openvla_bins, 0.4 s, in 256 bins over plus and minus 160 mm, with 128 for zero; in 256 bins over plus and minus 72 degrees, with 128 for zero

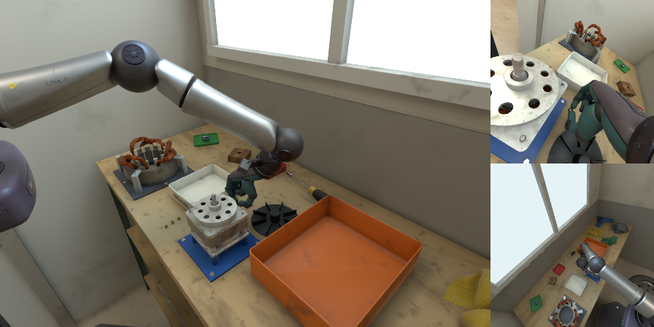R -18 114 753, -9 92 39, -71 -33 62, 0, tips 18 35 106, 19 56 108, 7 44 67, -10 42 59, -22 40 54. Base. Camera 1360, -5 -86 -51

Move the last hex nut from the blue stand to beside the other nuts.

128 127 128 128 128 128 0 128 128 128 128 128 128 128 128 128 128 128 128 128 128 128 128 128 128
